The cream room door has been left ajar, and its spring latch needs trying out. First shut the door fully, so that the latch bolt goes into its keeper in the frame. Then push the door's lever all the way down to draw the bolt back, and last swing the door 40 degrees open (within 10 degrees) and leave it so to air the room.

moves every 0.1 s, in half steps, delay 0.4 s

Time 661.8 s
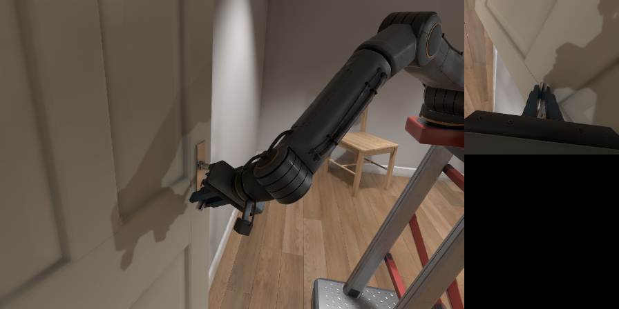C521 R484593414444556561425435490016e593499427

R576486427473516518500
R575484423473518518500
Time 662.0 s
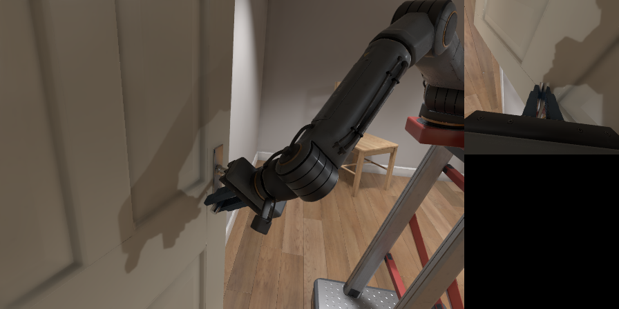C521 R493591407445559559428431502016e598494425

R575484421475518518500
R573486419479518517500
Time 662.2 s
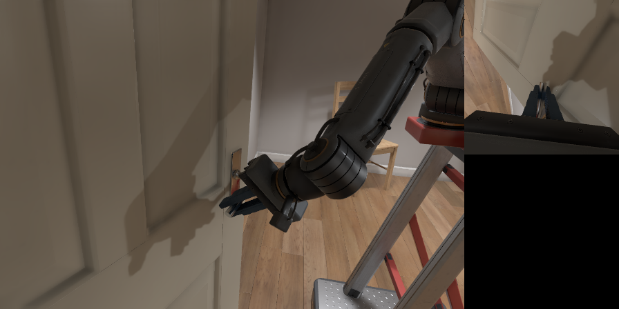C521 R501589399445562556433427515016e603490422

R571490419483518517500
R563496424491516511500
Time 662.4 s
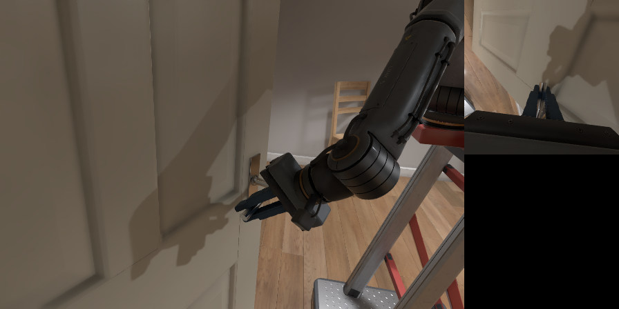C521 R509587392444563554439425526016e608487420

R554496433494514506500
R541496447494512504500
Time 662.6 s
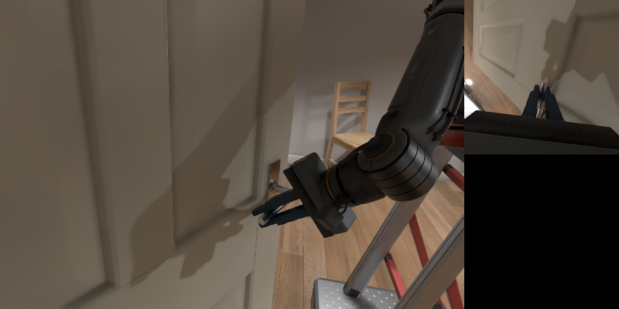C521 R517585384444565552447424537016e613485417

R530496460494512504500
R520496471496510504500
